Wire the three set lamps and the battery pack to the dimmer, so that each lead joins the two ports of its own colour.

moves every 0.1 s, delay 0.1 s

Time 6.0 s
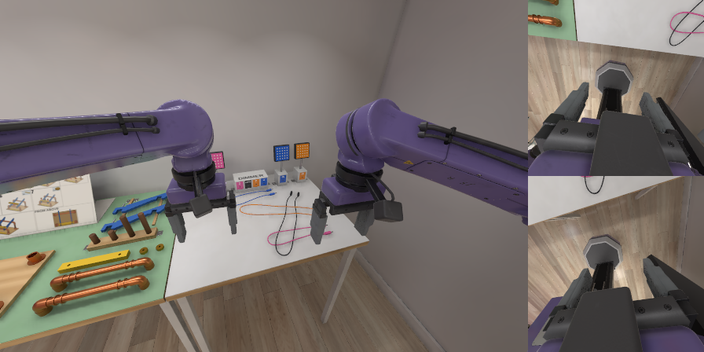C529 R538572315500600500598500520094e610543280 L470573317500600500598500520094e416518253 E488530

hold
B504500503
B514500512
B528501524
L498502504 B543501536
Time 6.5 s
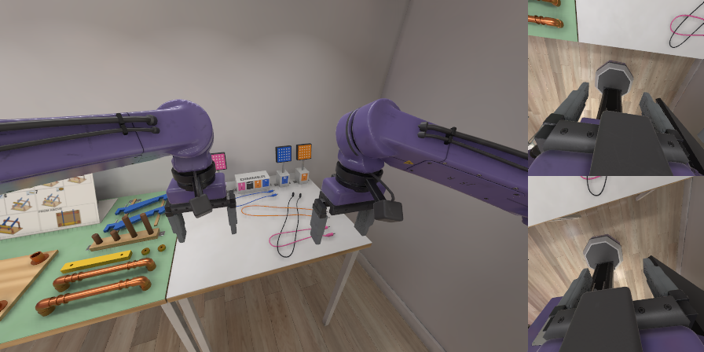C529 R538572316500600501598500520094e609543282 L469572318500600501598500520094e415518255 E488530

R496502506 B554502544
L497502504 B562503550
B565503554
B566503553
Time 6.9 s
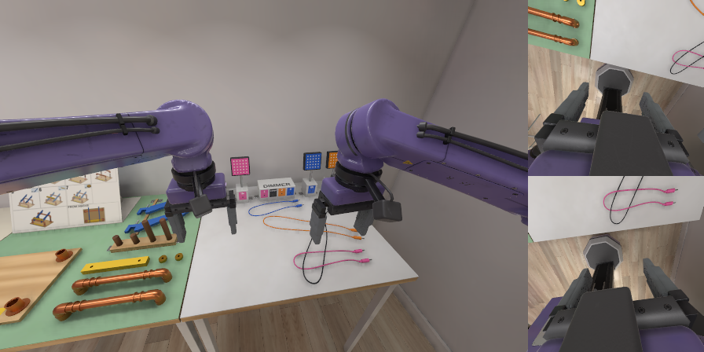C529 R538572315500600500598500520094e612543274 L469573317500600500598500520094e417518251 E488530

B562503550
B555503546
B544502536
B532501525
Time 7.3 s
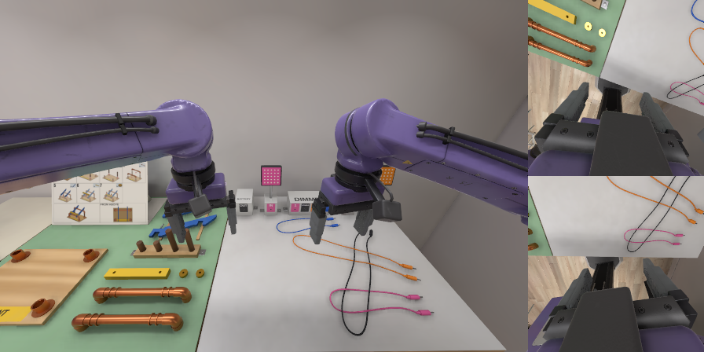C529 R538572315500600500598500520094e611543275 L470573317500600500598500520094e417517250 E488530

B517501512
R503498495 L503498496
hold
hold
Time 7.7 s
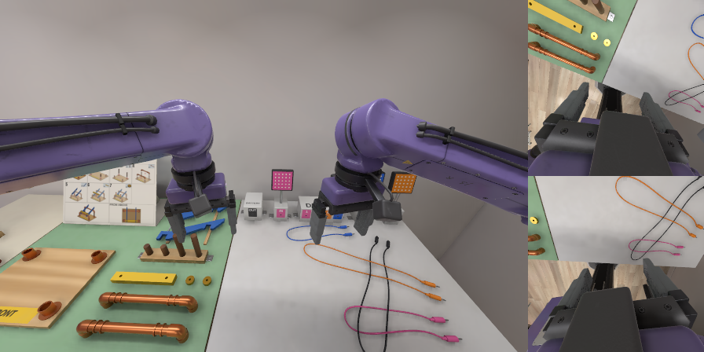C529 R538572315500600500598500520094e610543280 L470573317500600500598500520094e416518252 E488530

hold
hold
B500500500 E497502
E479511
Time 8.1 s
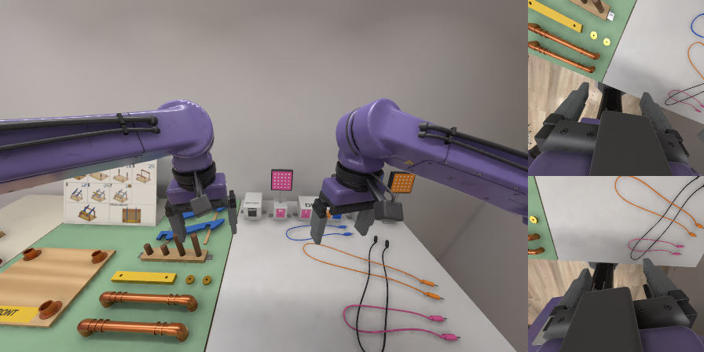C529 R538572315500600500598500520094e610543280 L470573317500600500598500520094e416518252 E488530

E448526
E416542
E397552
E400551
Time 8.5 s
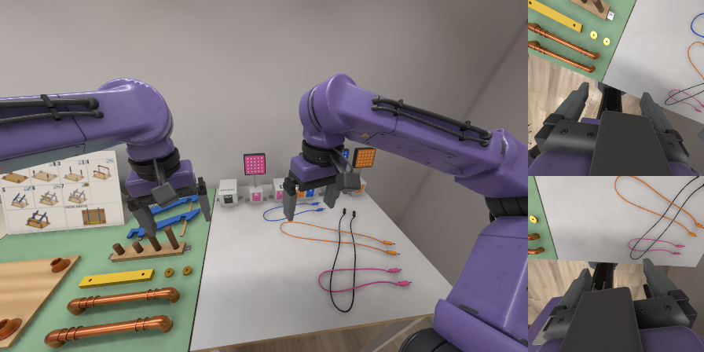C535 R519570322500600500592500540094e597541303 L452570310500600500592500540094e413515236 E476536

E425538
hold
hold
hold
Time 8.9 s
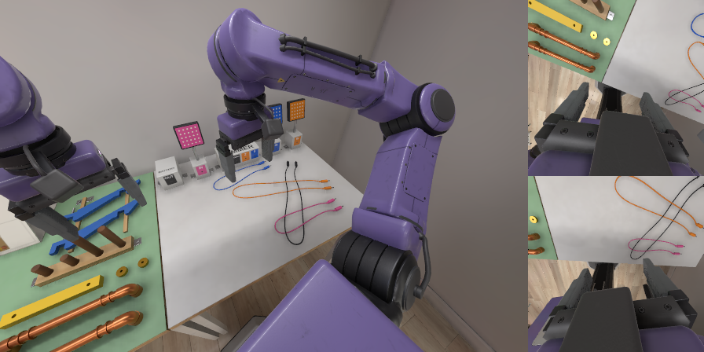C544 R490567326500600500575500566094e570538331 L430567294500600500575500566094e414512212 E458545

hold
hold
hold
R501501502500501500460
R502508514501508501460
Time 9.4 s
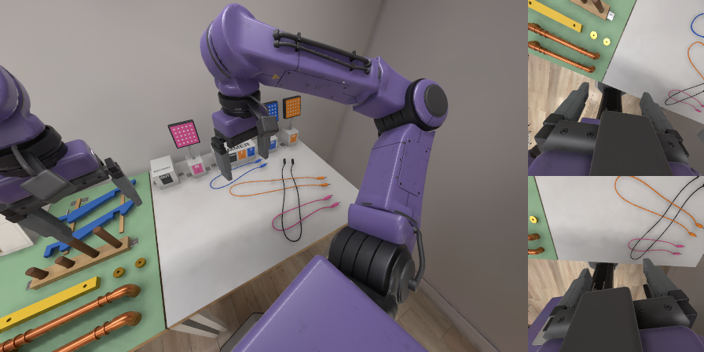C544 R489567326500600500575500566093e569538332 L429567294500600500575500567094e415512211 E458546

R504518530502517502460
R506528546503526502467
R507534556504531502500
R508537561505534502500
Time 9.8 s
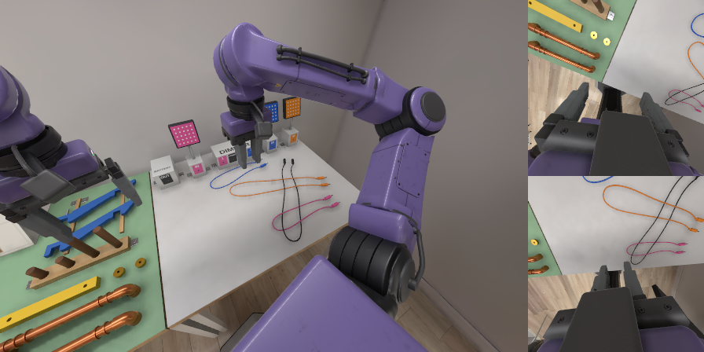C544 R491573337498600502587500550028e571541333 L429567294500600500575500567094e415512211 E458546

R508539562506535502500e507523507
R507540562506535501500e504522508
R507541563506535501500
R507542563507535500500
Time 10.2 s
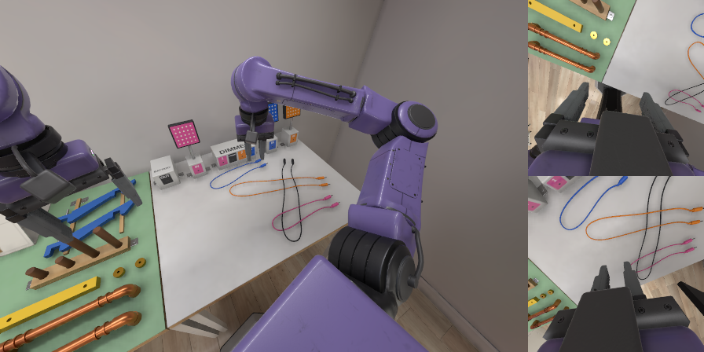C544 R493587358499600509599500511028e574549336 L429567294500600500575500567094e415512211 E458546

R507543563507535499500
R507545562507535499500
R507546561506535499500
R506549559506535498500e474506512
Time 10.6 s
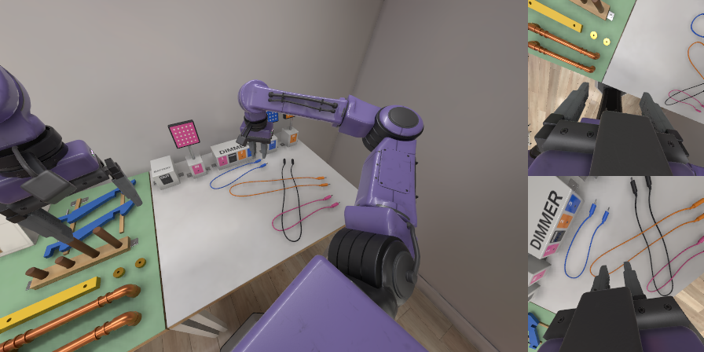C544 R496602380505599515595499469028e571552338 L429567294500600500575500567094e415512211 E458546

R506551557506535497500e467507514
R505552550506533497500e465509514
R503550541505530497500e465510512
R502543527504523498500
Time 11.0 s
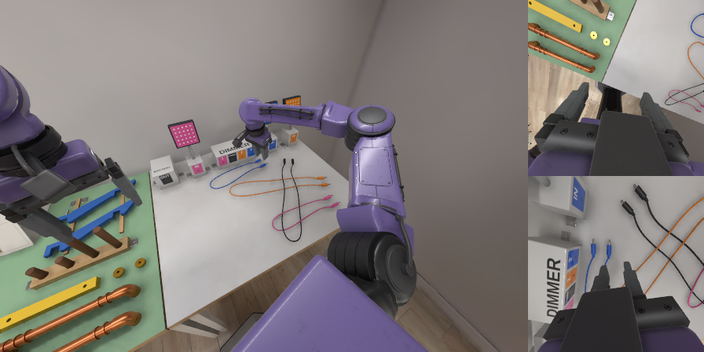C544 R499621400517597516572499431028e558555344 L429567294500600500575500567094e415512211 E458546

R500533515503517499500
R499519506502510500500
hold
R500502500501501500500
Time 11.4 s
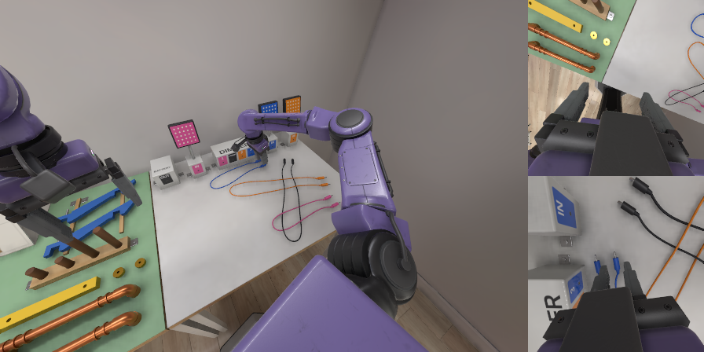C544 R499630404521597515560500420028e552557345 L429567294500600500575500567094e415512211 E458546

hold
hold
hold
hold
R500510500
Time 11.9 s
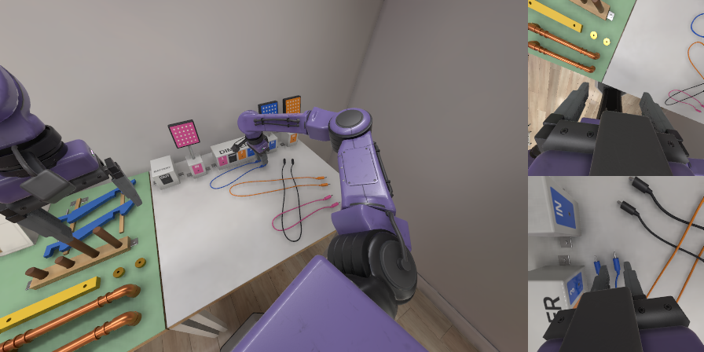C544 R499630404521597516560500420028e552557346 L429567294500600500575500567094e415512211 E458546

R500519500
R500523500
R499518500
hold
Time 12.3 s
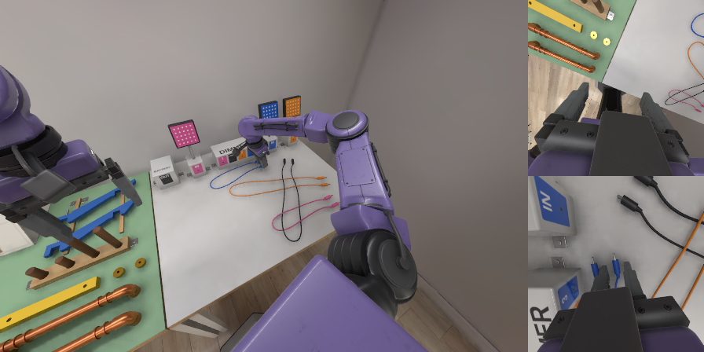C544 R499637404521597516560500420028e551559346 L429567294500600500575500567094e415512211 E458546

hold
R500500500
hold
hold
R500500500500500500472
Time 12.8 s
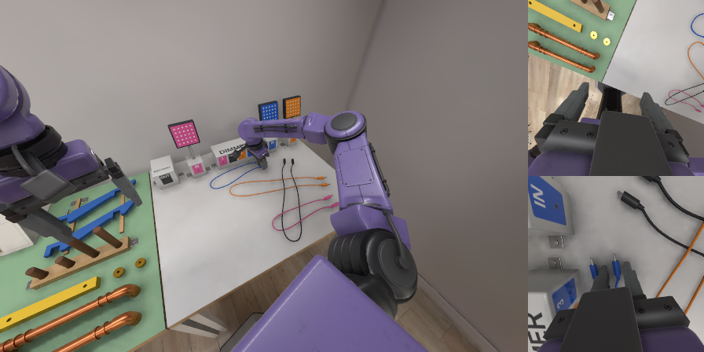C544 R498637404520597516560500420028e551559346 L429567294500600500575500567094e415512211 E458546

hold
hold
hold
R502496500500494500500
R504490501500483500500
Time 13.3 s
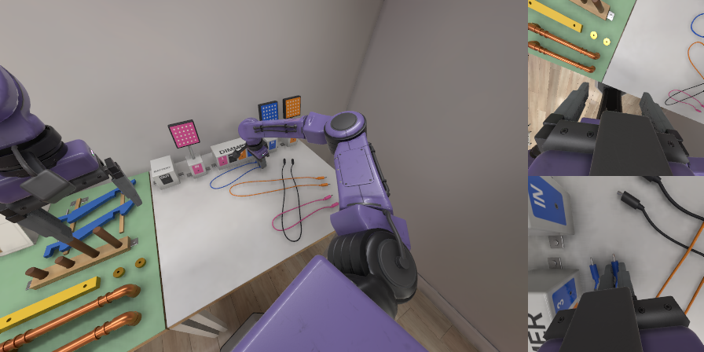C544 R499638404520597516560500420011e551559346 L429567294500600500575500567094e415512211 E458546

R508484504500471500500e526503496
R513480508500461500500e534506494
R518481513500455500500e537511493
R521484517500452500500
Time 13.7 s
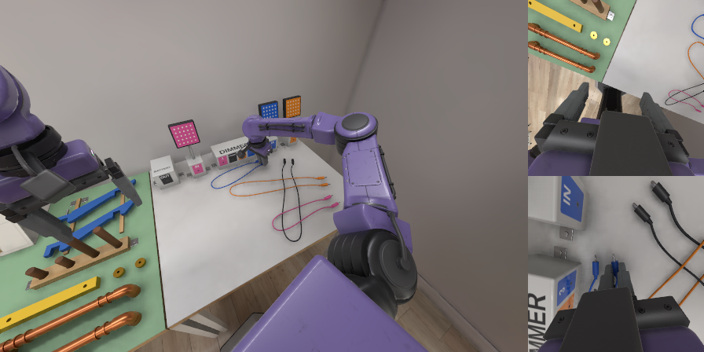C544 R502632406514597522584500446011e561561344 L429567294500600500575500567094e415512211 E458546

R523488521500452500500
R523491524500452500500
R521495525500454500500
R517498525501456500500
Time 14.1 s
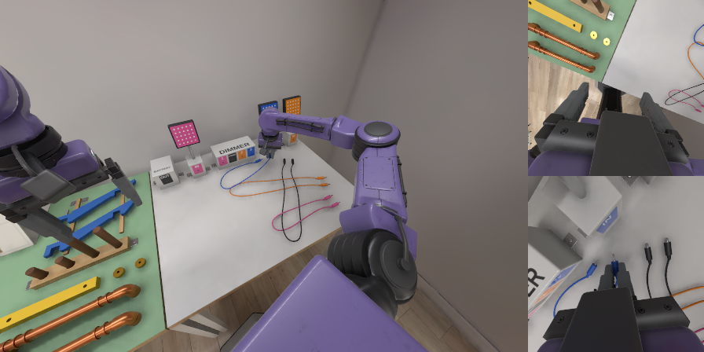C544 R508628412501597525600500493011e569564342 L429567294500600500575500567094e415512211 E458546

R512502522501463499500
R506503517501471499500
R502503511501482499500
R500502505500490500500
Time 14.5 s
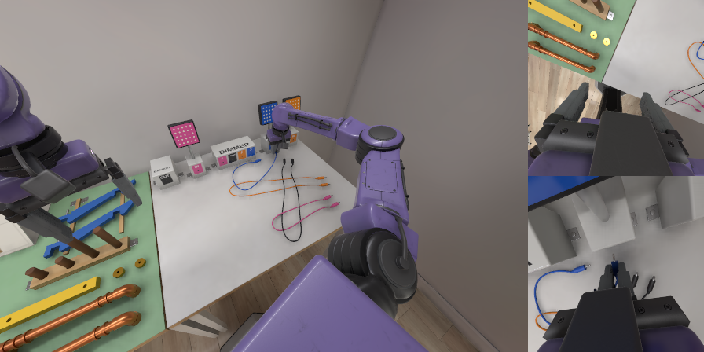C544 R513629420489597523591500541011e570566342 L429567294500600500575500567094e415512211 E458546

R499500502
R500499500500499500500
hold
hold
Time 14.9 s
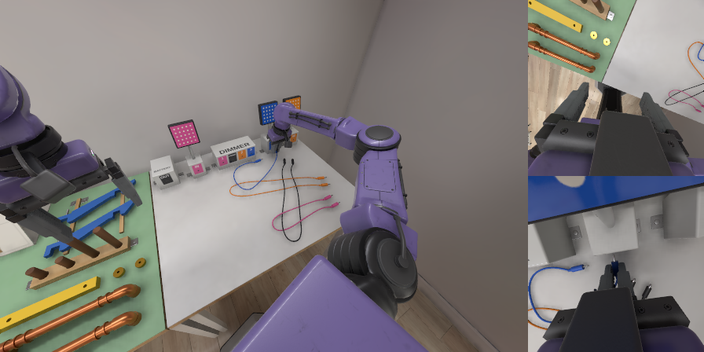C544 R513629421488597523589500546011e570566342 L429567294500600500575500567094e415512211 E458546

R500500500
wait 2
R501500500
R503500501
R505500502
R503500504
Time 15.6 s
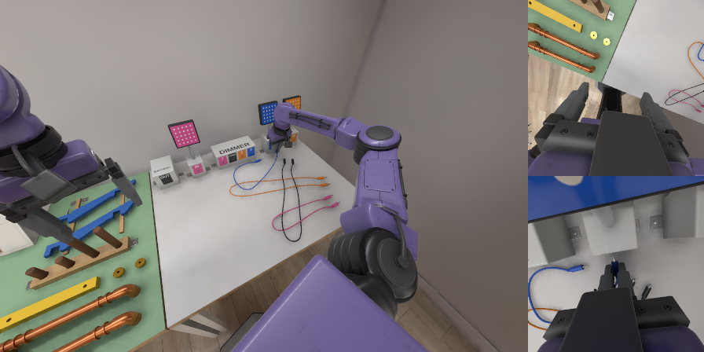C544 R514629421488597523589500546011e570566342 L429567294500600500575500567094e415512211 E458546

R500500505
R497500506
R497499506
R497499505
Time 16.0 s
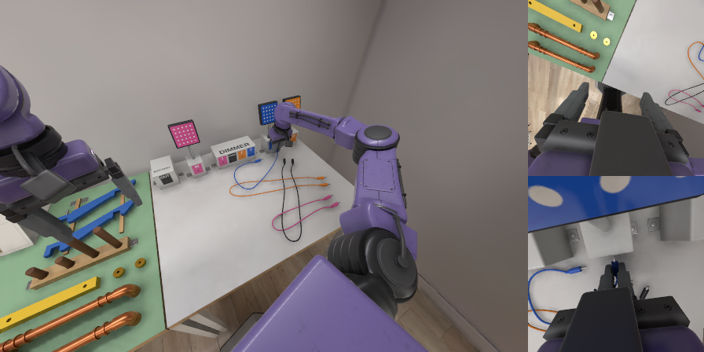C544 R514629423488597523589500546011e568566343 L429567294500600500575500567094e415512211 E458546

R497499505
R496499506
R496499507
R496499507
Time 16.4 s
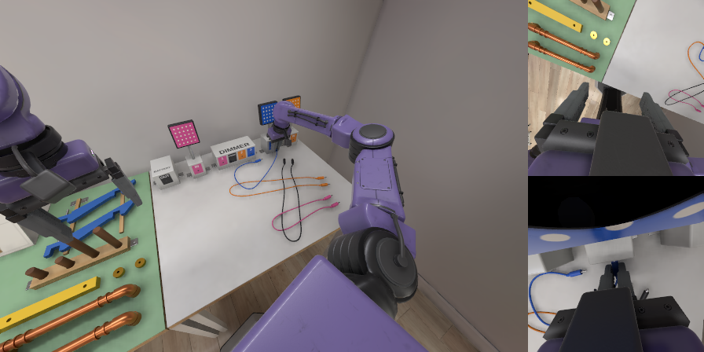C544 R513629425489597522589500546011e566565344 L429567294500600500575500567094e415512211 E458546

R496499507
R495500508
R495500509
R495500510
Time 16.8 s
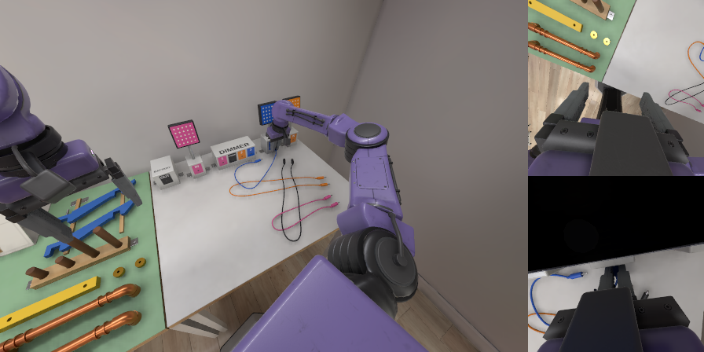C544 R512629427489597522589500546011e563565345 L429567294500600500575500567094e415512211 E458546

R495499510
R495500508
R497500506
R498500504
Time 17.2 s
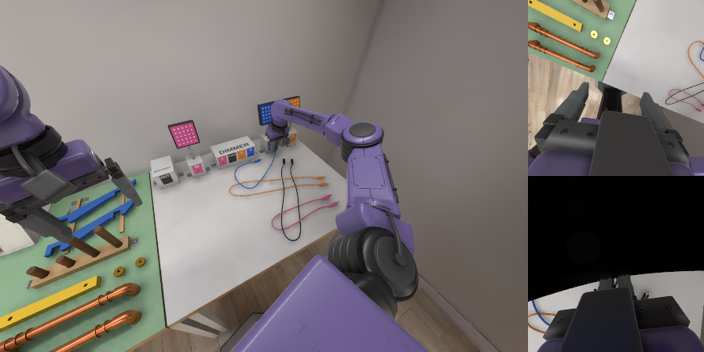C544 R512629427489597521589500546011e562565346 L429567294500600500575500567094e414512212 E458546

R499500502
R500499500e510505497
R500499498e510505497
Re508504497
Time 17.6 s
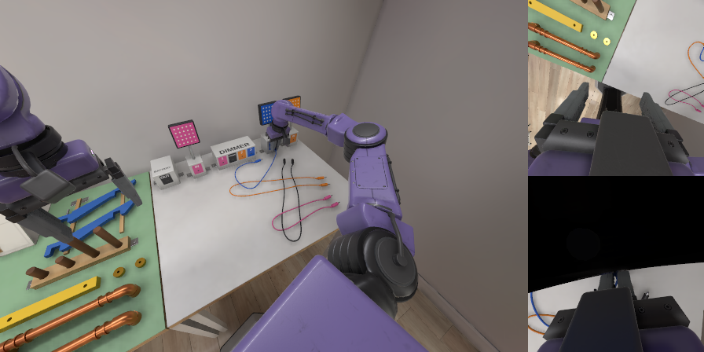C544 R513629426489597522589499546011e565566344 L429567294500600500575500567094e415512211 E458546

R499499498501500501500
R499499498
R500499498
hold
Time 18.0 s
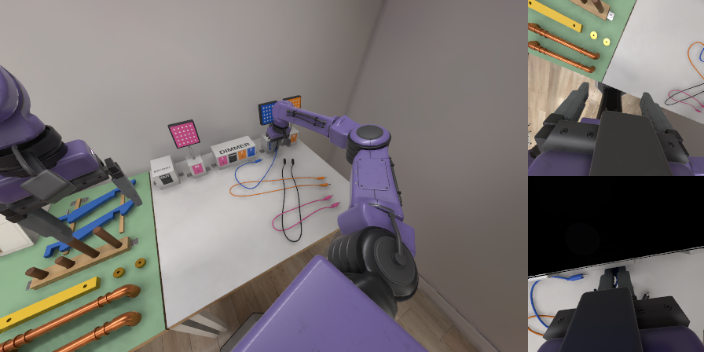C544 R513629426489597523589499546011e565566344 L429567294500600500575500567094e415512211 E458546

R500499499500500500500
hold
hold
hold
R500499499
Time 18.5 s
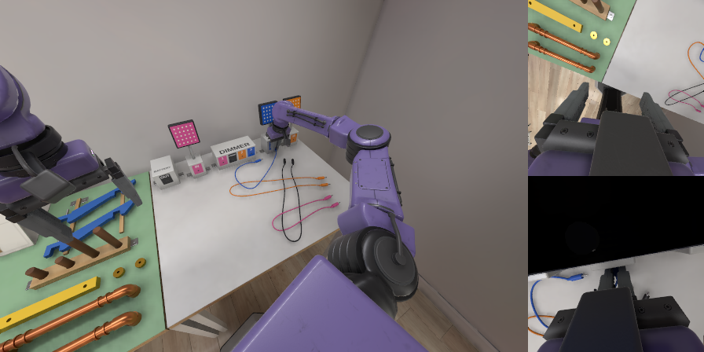C544 R513629426488597523589500546011e566566344 L429567294500600500575500567094e415512211 E458546

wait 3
R500499499500500500510
hold
hold
R500500500
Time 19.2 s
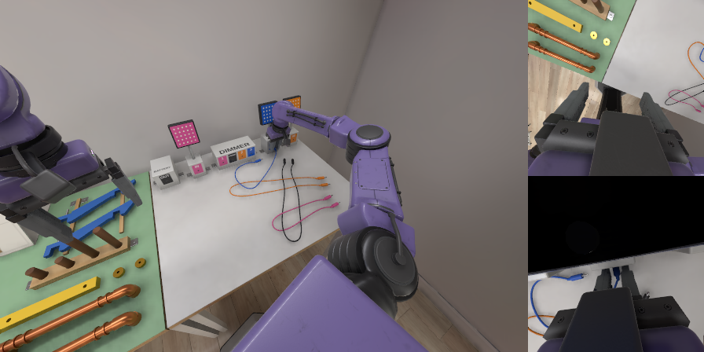C544 R513629426488597523589500546021e566566344 L429567294500600500575500567094e415512211 E458546

hold
R501495497
R502488493
R500481487499510501500
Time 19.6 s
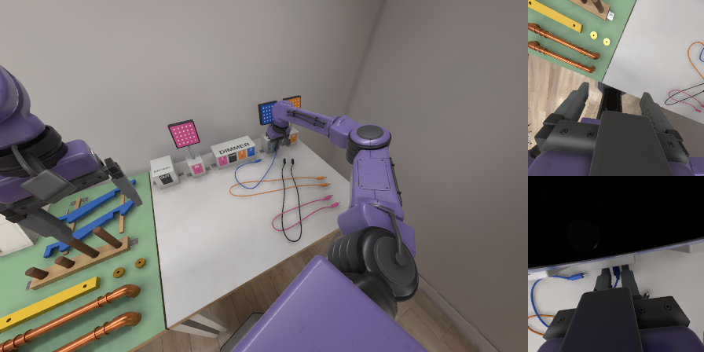C544 R513628425488597523589500546021e566566344 L429567294500600500575500567094e415512211 E458546

R495478481499524502500
R488480476499538503500
R482485474499546504500 L500500500
R477493475500549504500e491490502
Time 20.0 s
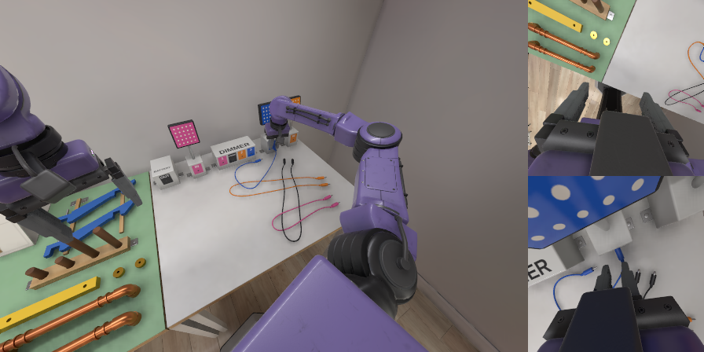C544 R510621418494596526599503511021e569563342 L429567294500600500575500567094e415512211 E458546

R474500476500550504500e484490504
R473508480500550503500e474490507
R473514485501550504500e468489508
R475519492502548503500e462490508
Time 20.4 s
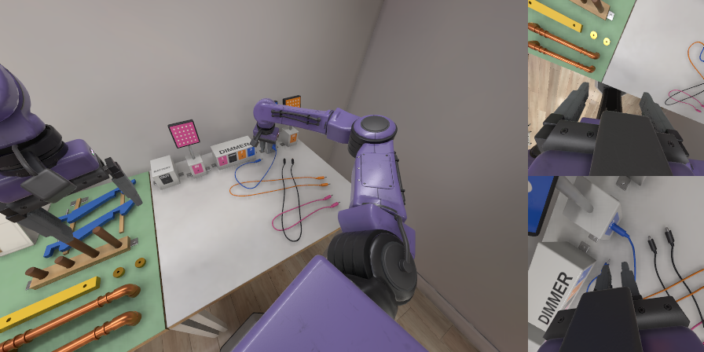C544 R501622411506596526588507453021e562559344 L429567294500600500575500567094e415512211 E458546

R478521499502545503500e459495508
R484519504502537502500e464500506
R489515506502528502500
R495509505501516501500
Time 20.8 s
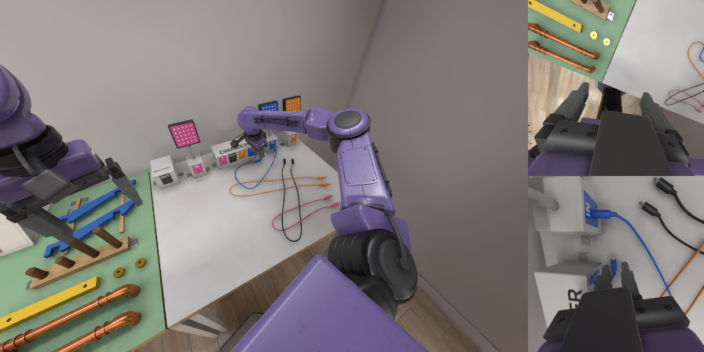C544 R494629411516596523557510419021e549558346 L429567294500600500575500567094e415512211 E458546

R498503503501508501500
hold
hold
hold
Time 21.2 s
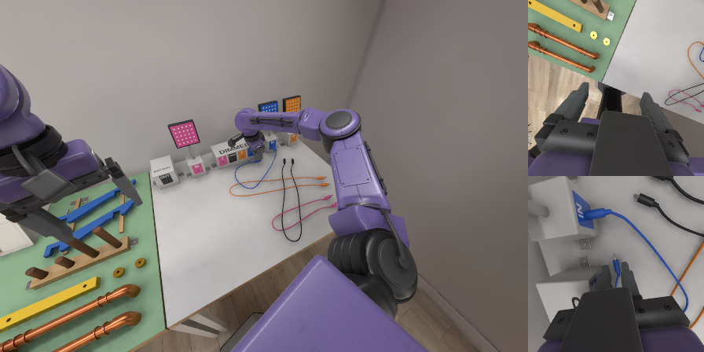C544 R494630412517596523551511415021e547558346 L429567294500600500575500567094e415512211 E458546

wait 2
R497510500
R495520501500499500500
R495523501
R497517501
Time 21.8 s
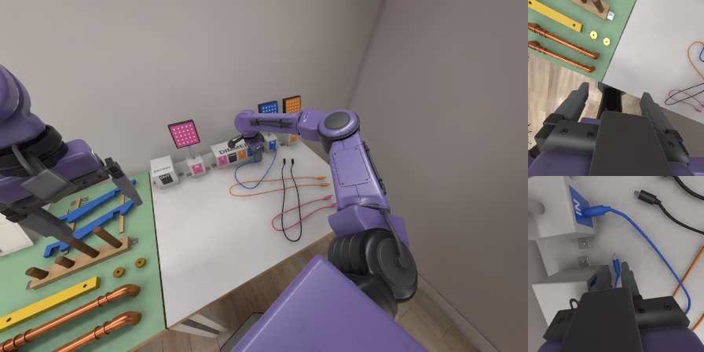C544 R493634412517596523551511415021e545560347 L429567294500600500575500567094e415512211 E458546

R499509500
hold
hold
hold
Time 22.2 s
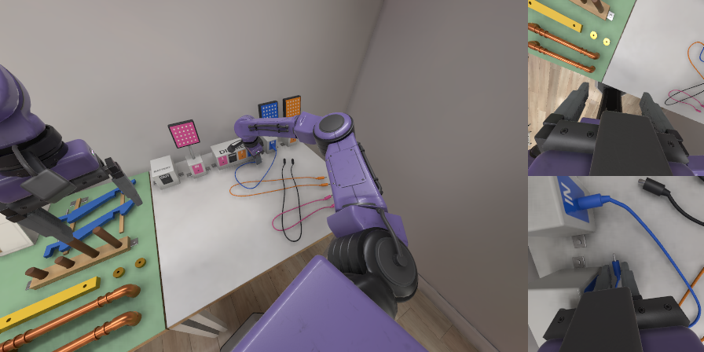C544 R492637412516596523552512415021e544561347 L429567294500600500575500567094e415512211 E458546

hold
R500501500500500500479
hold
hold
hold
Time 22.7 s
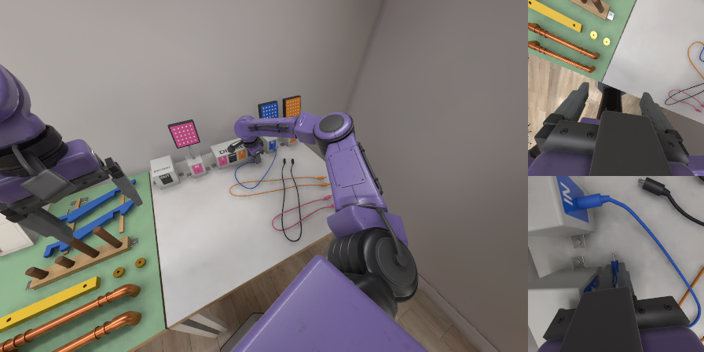C544 R492637412516596523552512415011e544561347 L429567294500600500575500567094e415512211 E458546

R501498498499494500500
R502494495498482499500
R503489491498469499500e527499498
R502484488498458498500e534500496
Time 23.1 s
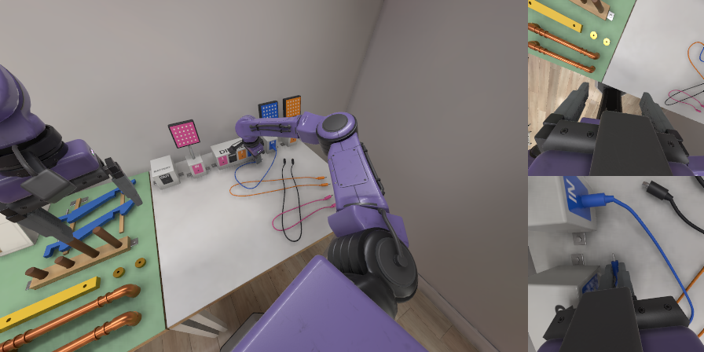C544 R493636411514596524561510422011e546560347 L429567294500600500575500567094e415512211 E458546

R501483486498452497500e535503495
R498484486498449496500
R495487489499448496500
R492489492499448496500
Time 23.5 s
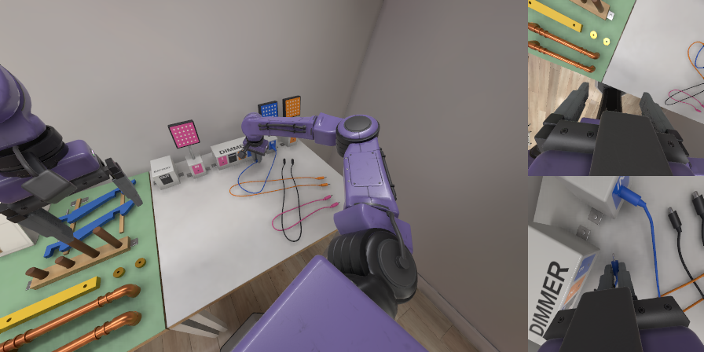C544 R493631407503596527594506467012e557561345 L429567294500600500575500567094e415512211 E458546

R491492498500450496500
R491496503500454497500e504507500
R493500507500461497500e500508501
R495502508501470498500e498507502
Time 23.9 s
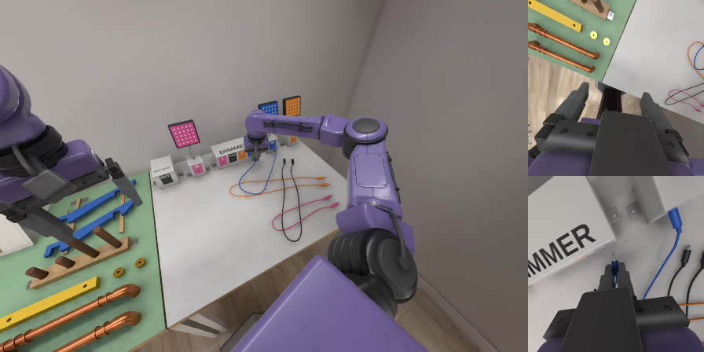C544 R490628406492597525597502525011e562562345 L429567294500600500575500567094e415512211 E458546

R497501507501481499500e497504502
R499500504501490499500
hold
hold
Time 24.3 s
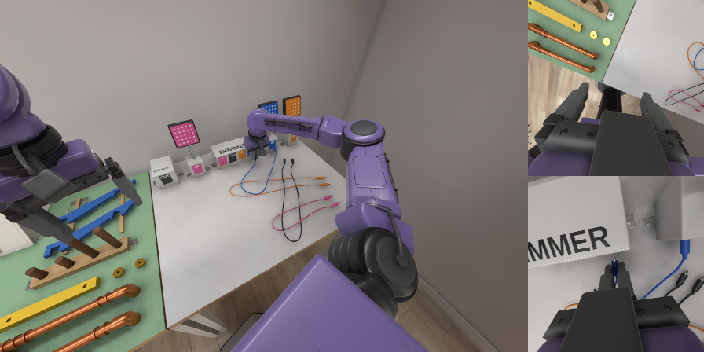C544 R489629409488597523589500546011e561564345 L429567294500600500575500567094e415512211 E458546

R500500500500500500500
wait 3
R500500500
R499500502
R498500504
R497500506
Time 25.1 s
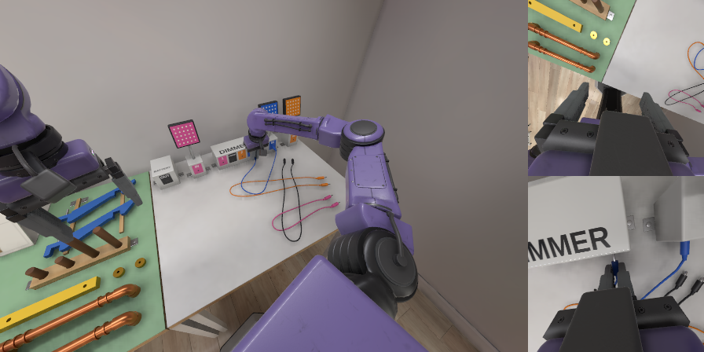C544 R489629409488597523589500546011e560564345 L429567294500600500575500567094e415512211 E458546

R497500506
R496500505
R496500506
R496500507
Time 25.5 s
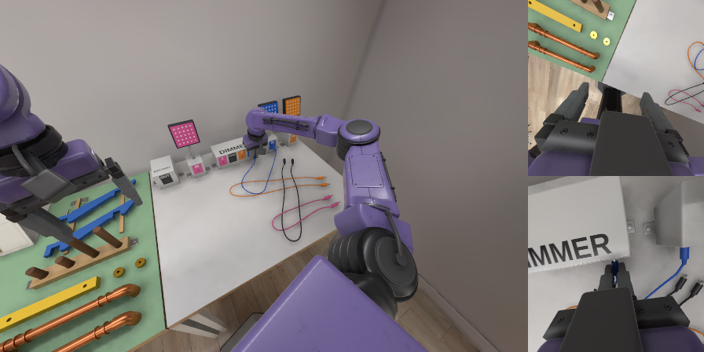C544 R488629411488597523589500546011e559564346 L429567294500600500575500567094e415512211 E458546

R496500508
R496500508
R495500509
R494501511
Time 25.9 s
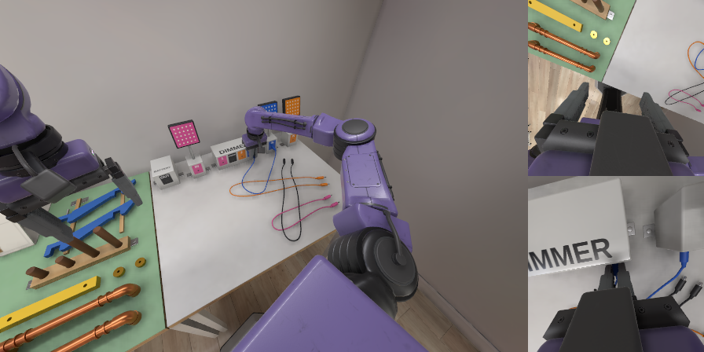C544 R487629413489597521589500546011e555564347 L429567294500600500575500567094e415512212 E458546

R493501512
R493501511
hold
R495501508
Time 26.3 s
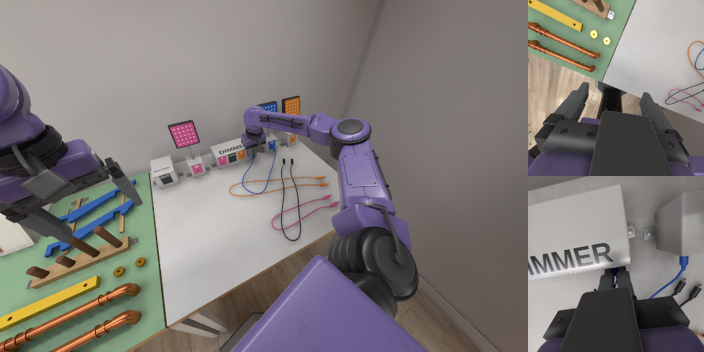C544 R486629414489597521589500547011e553564348 L429567294500600500575500567094e414512212 E458546

R496501505 L497502504
R497501503
R498501500
R499501498
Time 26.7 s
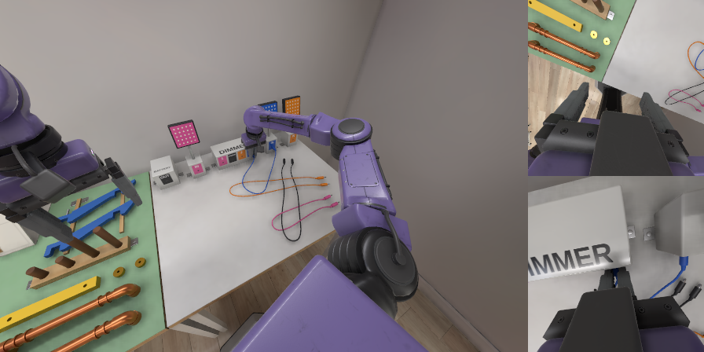C544 R486629413489597522589500546011e555563347 L429567294500600500575500567094e414512211 E458546

R500501498
hold
L500500500
hold
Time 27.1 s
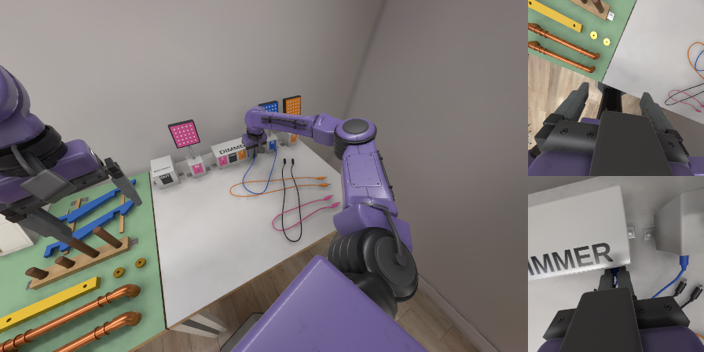C544 R487629413488596523589500546011e557563346 L429567294500600500575500567094e415512211 E458546

hold
R500500500500500500500
hold
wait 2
R500500499500500500517
